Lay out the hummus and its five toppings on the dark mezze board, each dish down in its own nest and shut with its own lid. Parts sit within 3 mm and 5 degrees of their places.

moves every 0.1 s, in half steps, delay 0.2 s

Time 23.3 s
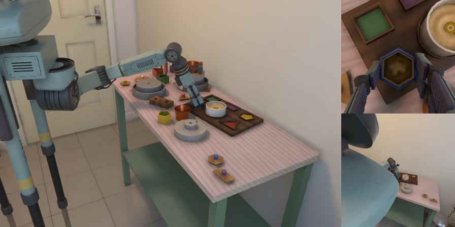C529 R533649557543590506514500401052e422625561

hold
hold
R500494500
R500480500
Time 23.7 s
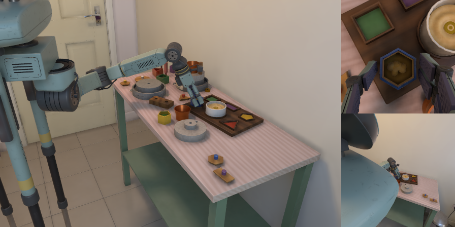C529 R533649557543590506514500401066e422626561

R497456497
R494428493
R473428477500492500509
R443448454500478500500
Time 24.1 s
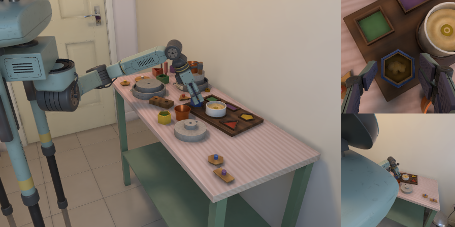C529 R533646557543590506514500401066e423624561

R420476435500468500500
R413490430500464500500
R412500428500462500500e453472505
R410508427499462502500e450446507
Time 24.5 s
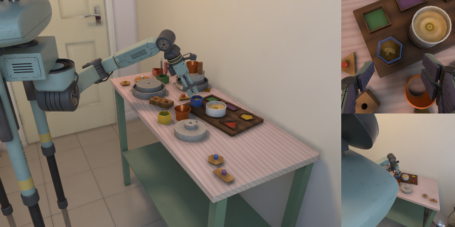C529 R523634548542590512527500404075e418618563

R411520429499464502500e454440504
R421534437499466502500e463448503
R441540454497474501500e468452499
R466540472497486503500
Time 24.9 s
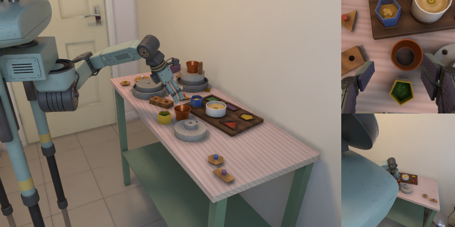C529 R505635533538589523551500414075e408610564

R487528491497494503500
R497516497
R498504499500500500500
hold
